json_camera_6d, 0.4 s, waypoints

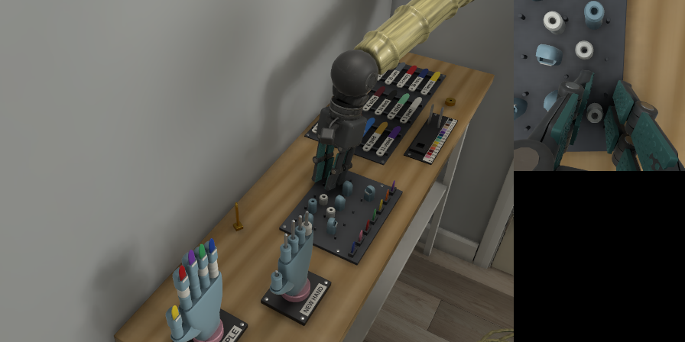R 152 8 1116, -13 83 55, -67 -48 57, 25. Camera 791, -3 -74 -67
{"arm": {"position": [0.152, 0.008, 1.116], "rotation": [-0.731, 0.294, -0.616, -0.671, -0.478, 0.567], "gripper": 0.025}}

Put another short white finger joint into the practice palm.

{"arm": {"position": [0.152, 0.008, 1.116], "rotation": [-0.731, 0.294, -0.616, -0.671, -0.478, 0.567], "gripper": 0.000}}
